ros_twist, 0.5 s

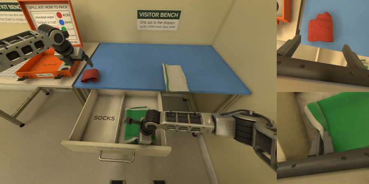R 323 -6 711, 1 23 -97, 100 -5 0, 7. L 636 316 946, 44 -2 -90, -5 -100 0, 105. Base. Head 0 48. Camera 119 0 1294, 67 0 -74, 0 -100 0

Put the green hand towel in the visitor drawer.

right_twist: {linear: {x: 0.005, y: 0.000, z: 0.004}, angular: {x: -0.02, y: 0.00, z: 0.00}}
right_gripper: {position: 0.029}
left_twist: {linear: {x: 0.000, y: 0.000, z: 0.000}, angular: {x: 0.00, y: 0.00, z: 0.00}}
left_gripper: {position: 0.105}
cmd_vel: {linear: {x: 0.000, y: 0.000}, angular: {z: 0.000}}
head: {pan: 0.00, tilt: 0.00}
